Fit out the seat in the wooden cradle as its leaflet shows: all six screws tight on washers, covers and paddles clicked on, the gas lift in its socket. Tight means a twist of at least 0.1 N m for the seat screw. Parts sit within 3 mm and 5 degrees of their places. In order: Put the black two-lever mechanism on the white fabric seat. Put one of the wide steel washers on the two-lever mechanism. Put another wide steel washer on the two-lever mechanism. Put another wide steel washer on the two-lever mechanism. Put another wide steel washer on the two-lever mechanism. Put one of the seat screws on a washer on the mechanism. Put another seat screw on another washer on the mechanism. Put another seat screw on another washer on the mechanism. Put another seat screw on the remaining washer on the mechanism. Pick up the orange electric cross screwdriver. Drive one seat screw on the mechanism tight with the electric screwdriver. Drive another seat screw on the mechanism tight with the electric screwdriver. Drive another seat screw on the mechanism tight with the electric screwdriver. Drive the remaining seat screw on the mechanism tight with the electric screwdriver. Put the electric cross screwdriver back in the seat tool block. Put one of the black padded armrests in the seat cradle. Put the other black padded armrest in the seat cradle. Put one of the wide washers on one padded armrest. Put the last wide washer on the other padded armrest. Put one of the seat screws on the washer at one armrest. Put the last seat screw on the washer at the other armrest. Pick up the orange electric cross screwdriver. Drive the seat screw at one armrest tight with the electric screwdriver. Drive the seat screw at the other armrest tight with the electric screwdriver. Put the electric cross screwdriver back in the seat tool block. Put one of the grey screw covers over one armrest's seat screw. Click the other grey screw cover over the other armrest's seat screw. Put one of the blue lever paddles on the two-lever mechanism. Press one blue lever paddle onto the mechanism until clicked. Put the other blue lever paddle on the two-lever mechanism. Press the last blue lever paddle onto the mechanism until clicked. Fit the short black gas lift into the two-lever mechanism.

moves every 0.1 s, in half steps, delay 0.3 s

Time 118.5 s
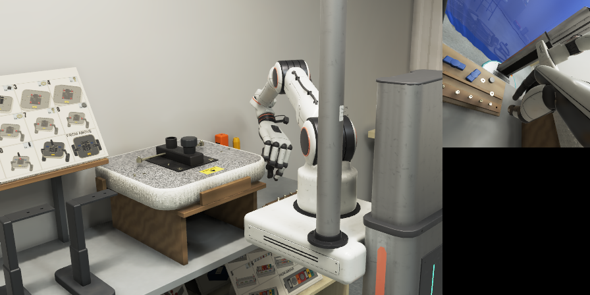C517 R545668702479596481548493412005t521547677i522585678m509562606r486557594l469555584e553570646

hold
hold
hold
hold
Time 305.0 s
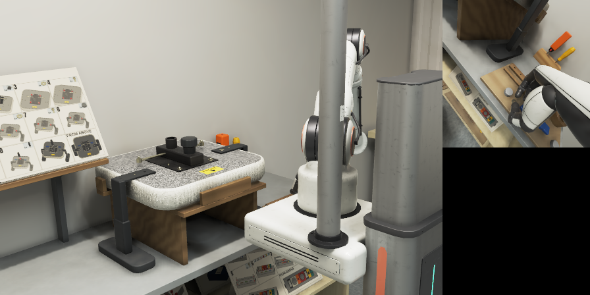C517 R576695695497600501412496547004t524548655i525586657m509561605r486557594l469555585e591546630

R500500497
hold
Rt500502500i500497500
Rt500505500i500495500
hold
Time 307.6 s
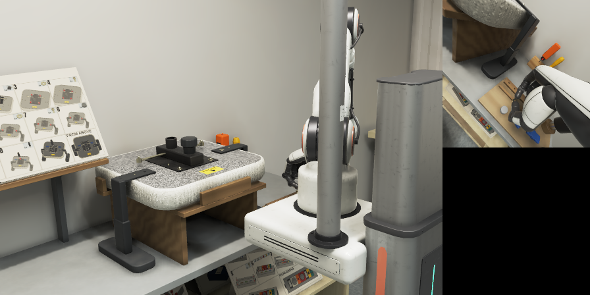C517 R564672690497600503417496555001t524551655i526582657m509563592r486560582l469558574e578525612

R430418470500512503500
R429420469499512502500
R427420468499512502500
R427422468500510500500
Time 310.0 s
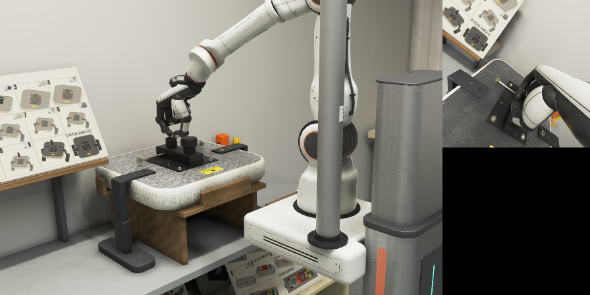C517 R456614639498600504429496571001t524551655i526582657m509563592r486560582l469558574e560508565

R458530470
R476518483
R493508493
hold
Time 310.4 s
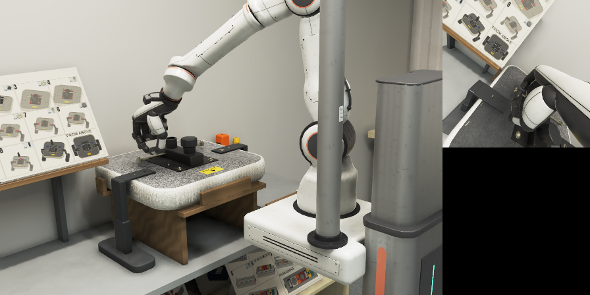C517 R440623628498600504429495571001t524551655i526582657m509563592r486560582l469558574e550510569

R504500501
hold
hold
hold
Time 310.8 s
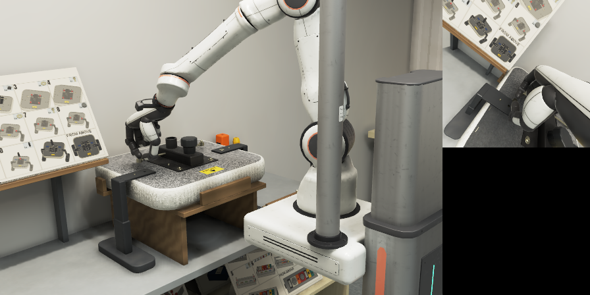C517 R438625626497600504429495571001t524551655i526582657m509563592r486560582l469558574e548510569

R504498501
R506498502
hold
hold
R502500501
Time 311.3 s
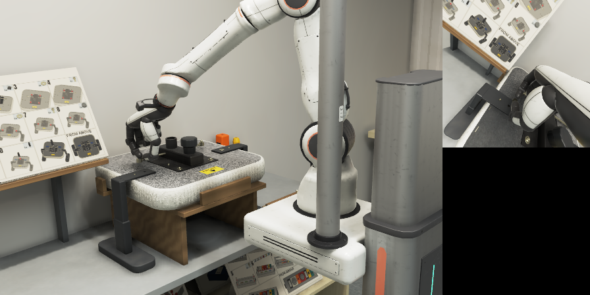C517 R438625627497600504429495571001t524551655i526582657m509563592r486560582l469558574e549510569

hold
R503504500
R503514500
R503528500
R501538498
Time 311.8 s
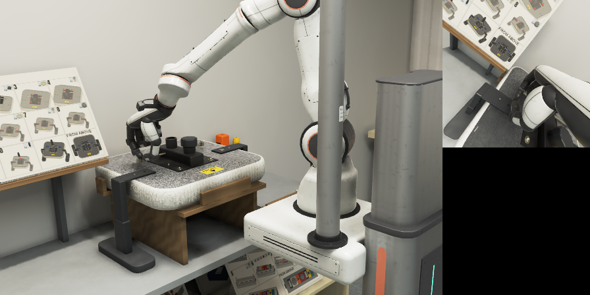C517 R438625627497600504429495571001t524551655i526582657m509563592r486560582l469558574e549510569

R502536497
R504526498
R503512500
R502504501
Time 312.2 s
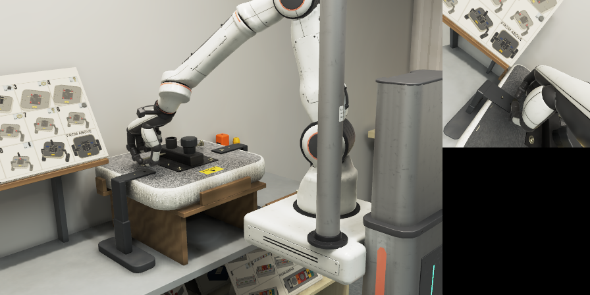C517 R438632627497600504429495571001t524551655i526582657m509563592r486560582l469558574e545511571

hold
hold
Rt500502499i500498499
Rt500501500i500499500
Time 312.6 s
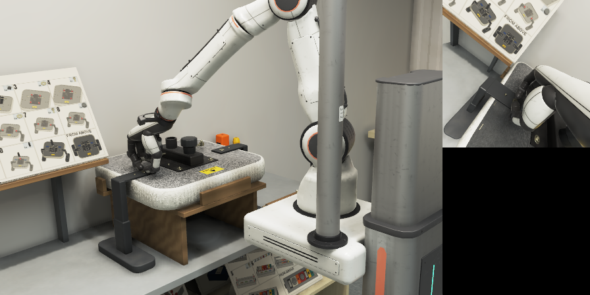C517 R438635627497600504429495571001t524551655i526582657m509563592r486560582l469558574e544511571

Rt500499500i500501500
Rt500498500i500502500
Rt500497500i500503500
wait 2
Rt500498500i499501500
R503496500i499501500
R503488500
R503476500m500499503r500499502l500499502
R504460498t500501500m500499507r500497504l501497504
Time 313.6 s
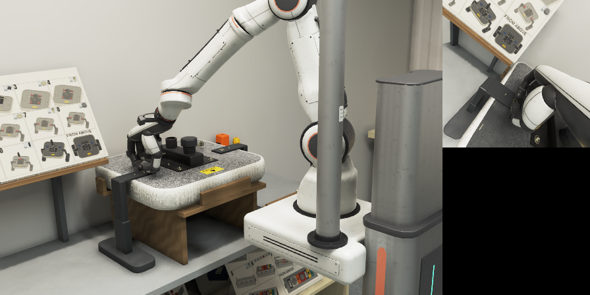C517 R438635627497600504430495571005t524548654i525585656m509563592r486560582l469558574e543511571

R505450496m500499510r500498509l501497505
R505444496m500500509l501497504
R505454496m500499505r500500506l500500502
R505468496m500500503l501500502
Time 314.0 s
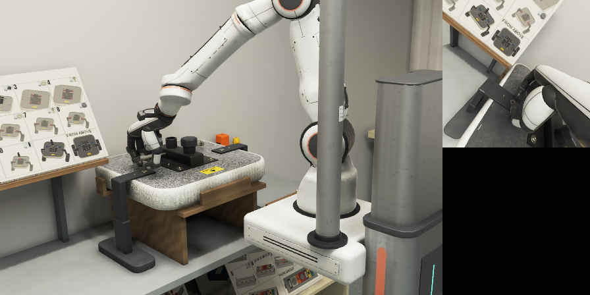C517 R439630626497600504430495571006t524547654i525586657m509562595r486558584l469557576e546510570

R504482498m499500502r500500503l501500503
hold
Rl500500502
Rl500501502
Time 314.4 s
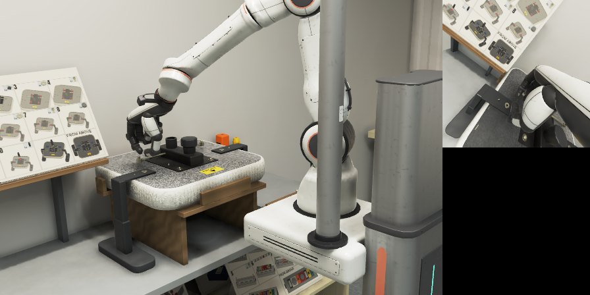C517 R439620625496600504430495571004t524548654i525586657m509561604r486557592l470555581e552509567

hold
Rt500499501i500501502
Rt500492509i497512513
Rt500474521i496535521
Rt498450521i496549517
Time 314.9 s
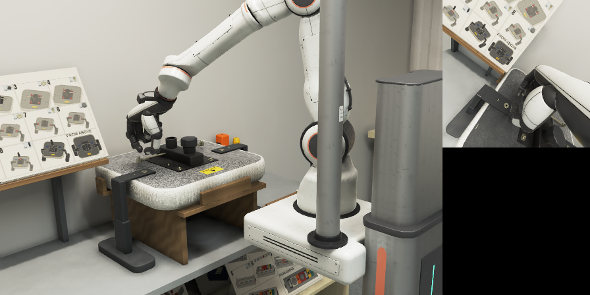C517 R439620625497600504429495571004t524548654i525586657m509561605r486557594l470555584e552509567

Rt499452511i499541506
Rt498466500i501521499
Rt498484497i501511497
hold
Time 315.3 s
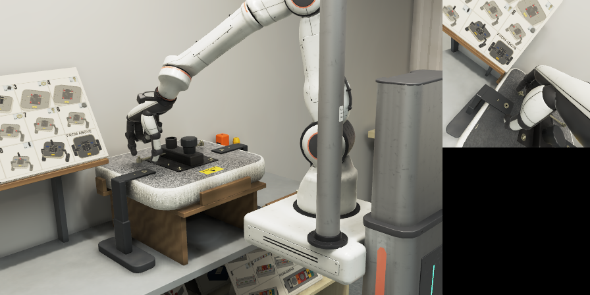C517 R439620625497600504429495571078t523500678i520637679m508562605r486557594l470555584e552509567

hold
hold
hold
hold
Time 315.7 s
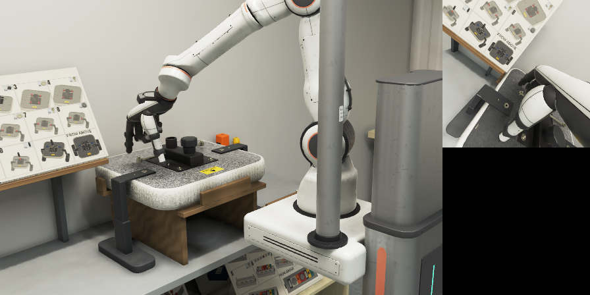C517 R439620625497600504429495571098t521485675i521648676m508562605r486557594l470555584e552509567

R511492505t500502501i500490502
R523484512t500508501i500485502
R540472523500502500500t500512501i500483501
R557462533501502498500t500513501i500487500
R573454542502502497500i500488500
R582452546502502497500i500487500
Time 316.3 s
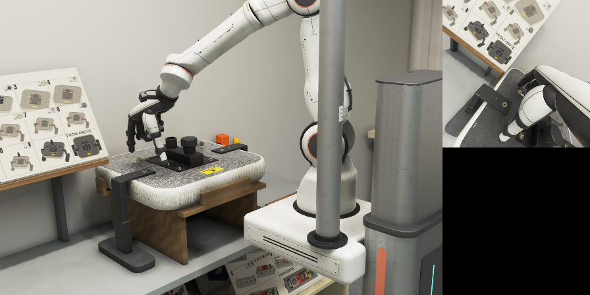C517 R442618627497600504430495571089t521488676i521636678m508562605r486557594l470555584e556509566

R587458550502504497500t500503498i500487500
R592468551502504497500t500508499i500488500
R594480550502502497500t500511500i500488500
R597492550503502495500t500512500i500488500
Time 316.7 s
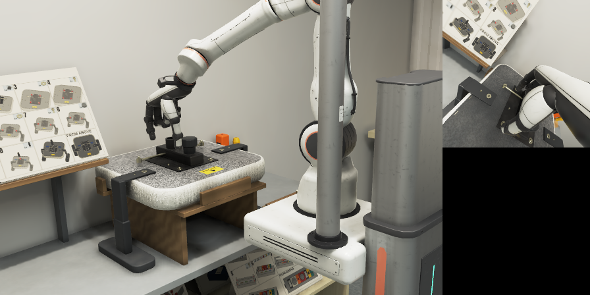C517 R458608637498600505431495572068t521500677i521618678m508562605r486557594l470555584e568508559

R596502551503504495500t500512500i500488500
R596512551502504494500t500511500i500488500
R596522551502504494500t500511500i500488500
R594530550t500511500i500488500
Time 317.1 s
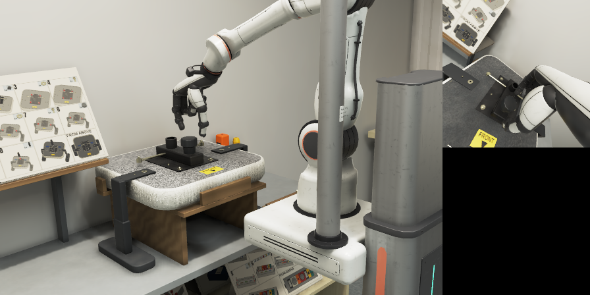C517 R478605648499600507432494573048t521513677i522604678m508561605r486557594l470555584e573509552

R592534551503504495500t500511500i500495500
R590538552t500512500i500495500
R588544553503504495500t500512500i500497500
R587550554503504495500t500512500
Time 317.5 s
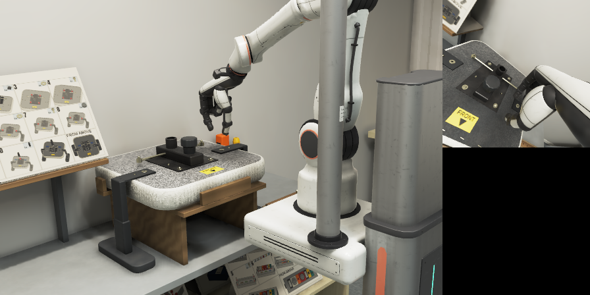C517 R496609657501600508433495574029t521525677i522591678m508561605r486557594l470555584e572509550

R579554554503504495500t500507500
R577556555t500502499i500495499m500500499r500500499l500500499
R574558555503502495500t500501500i499500500m500500501r499500500l501500500
R571562556503504495500i501500500
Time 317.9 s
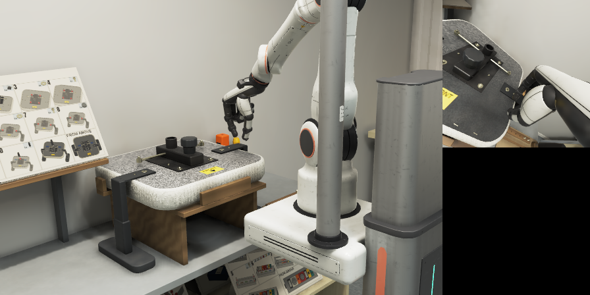C517 R516619671503600509435495576010t521542677i522586678m508562605r486557594l470555584e565508558

R568564556503504495500t500505499i501498499m500500499r500500498l500500499
R565564556505504496500t500502500i500501500m500501500r501500500l500500501
R563566557505504496500i499500500
R559568559503502495500t500504499i499498499m500500498r500500498l501500499
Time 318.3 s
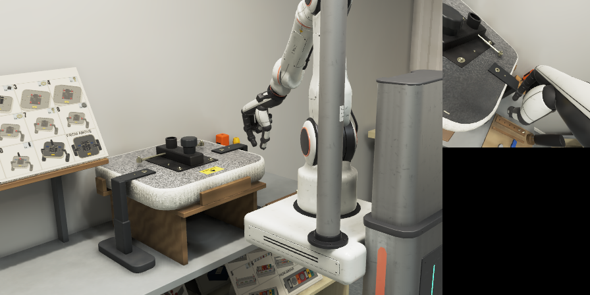C517 R532632684505599511436495577008t521544677i523584678m509562606r485557594l470555584e563509575

R556568559503502495500t500505499i500495499m500500495r500500496l501501496
R556568559505504496500t500501500i500502500m500499501r499500501l501500500
R556566559505504496500i499505501m500500503l500500502
R554566558505502496500t500498501m500500503
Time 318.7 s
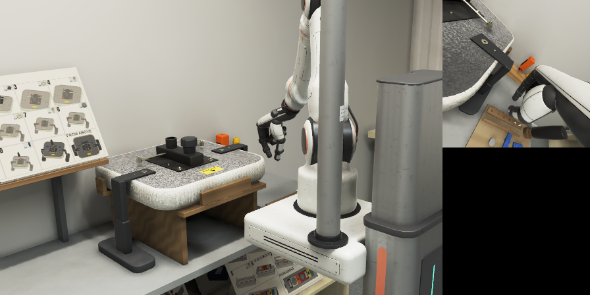C517 R545647697507599512438495578003t521548676i523582677m509562604r486557592l470555584e565514595

R551566559505502496500r500500501
R551566559505504496500
R548562554
R539552545505502496500
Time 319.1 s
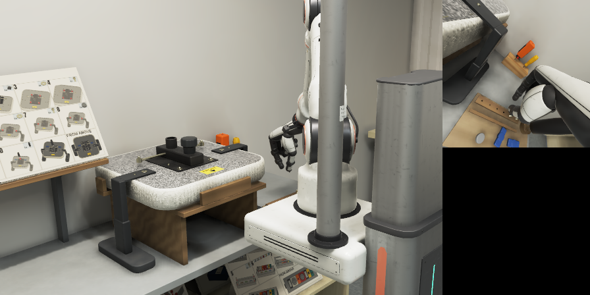C517 R556661709509599513439495579004t521548676i522585678m509562606r486557594l470556585e569521608

R528536533
R515520520
R506506509
R500498503
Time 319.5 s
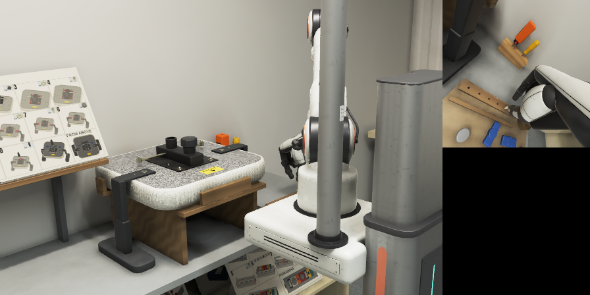C517 R568676721512598515441495580005t521547677i522585678m509562606r486557594l470556585e575534624

hold
hold
hold
hold
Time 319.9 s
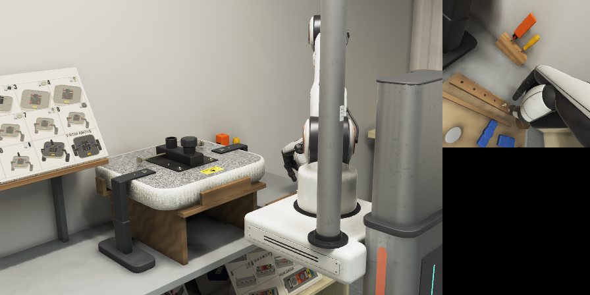C517 R569677724512598516441494580005t521547677i522585678m509562606r486557594l470556585e575536625

R498498496
R496498495
hold
hold
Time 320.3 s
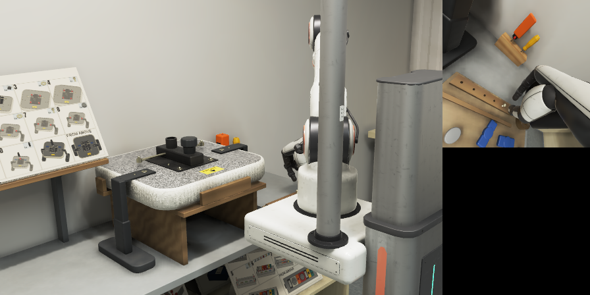C517 R569677724512598516441494580005t521547677i522585678m509562606r486557594l470556585e575536625

hold
R498510499
R498524499
R500538497
R500542497
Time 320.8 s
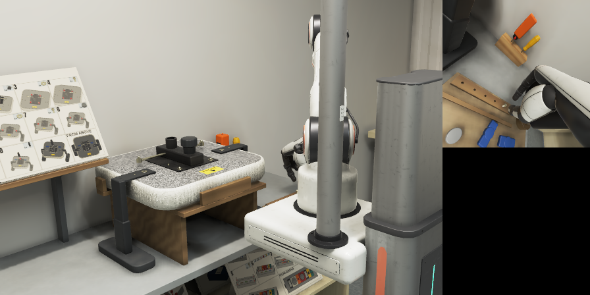C517 R569678723512598516441494580005t521547677i522585678m509562606r486557594l470556585e575536626

R500532497
R500518500
R500506500
hold
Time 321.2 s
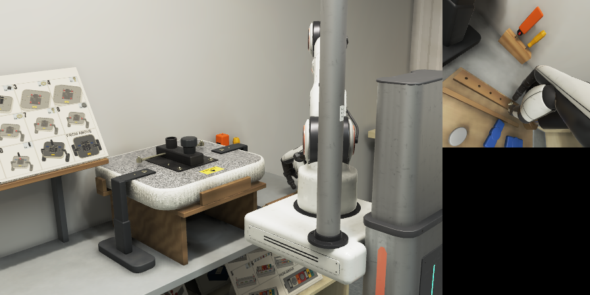C517 R569686723512598515441495580005t521547677i522585678m509562606r486557594l470556585e576540629

hold
Rt500503500i500499500
Rt500505500i500497500
Rt500505500
Rt500505500i500497501
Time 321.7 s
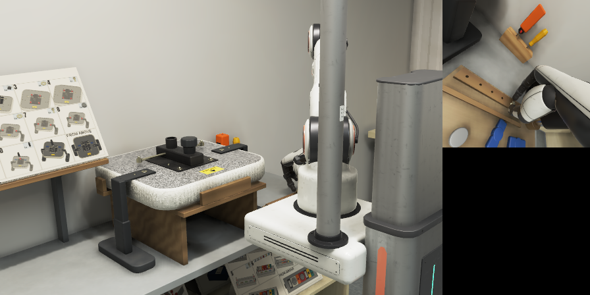C517 R569688724512598516441494580004t521548677i522585678m509562605r486557594l470556585e576542631

Rt500505500i500497500
Rt500501500i500499500
Rt501504498i501496498m500500498r500501498l500500498
Rm500499495r500500496l501500496
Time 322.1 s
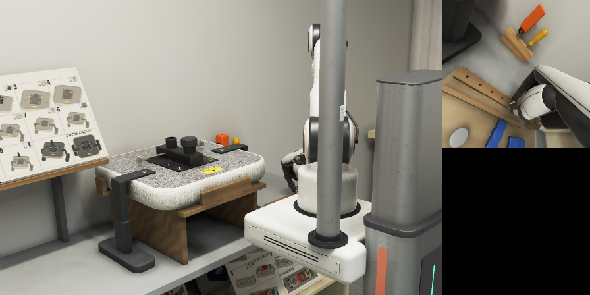C517 R569688724512598516441494580000t521553677i522582679m509562605r486557594l470556585e576542631

Rt501506498i501494498r500500496
Rm500500495r500500496l501501496
Rm500500495r500500496l501501496
Rr500501496
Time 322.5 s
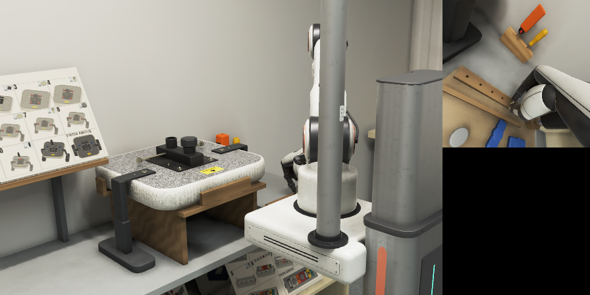C517 R569688724512598516441494580000t521553676i523581678m509562602r486557591l470556582e576542631

Rm500500496r500501497l500501497
R500496497
R500488497m500501498r499502498
R500478497
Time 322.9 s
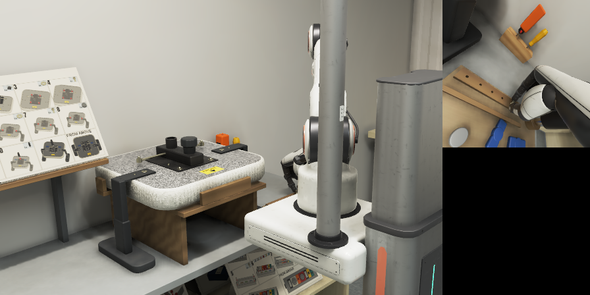C517 R569688724512598516441494580000t521553676i523581678m509562596r486558586l470557577e576542631

R498470499
R497464498500498500500
R490450490500492500500
R478432482500486500500
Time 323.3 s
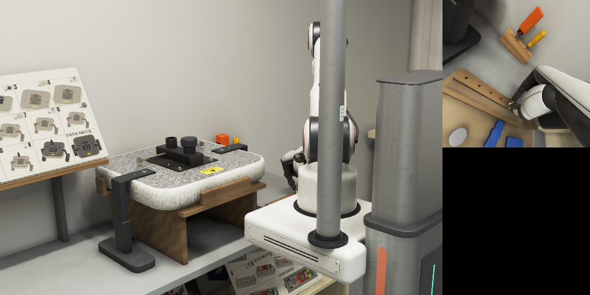C517 R568684723512598516441494580000t521553676i523581678m509563594r486559584l469558576e575539629

R465418473500482500500
R454414465499480502500
R444414458499480502500
R441416455499478502500
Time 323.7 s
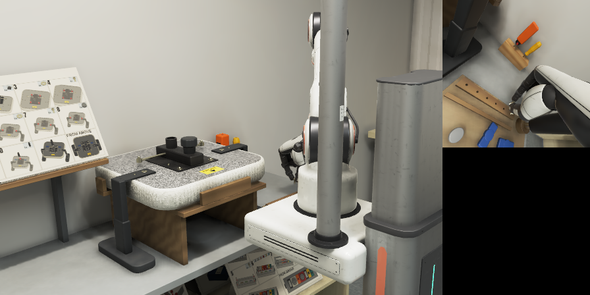C517 R565673721511598518435494576000t521553676i523581678m509563594r486559584l469558576e574534623

R438420453499478502500
R438424453498478503500
R436424452496478502500
R433426452496478502500
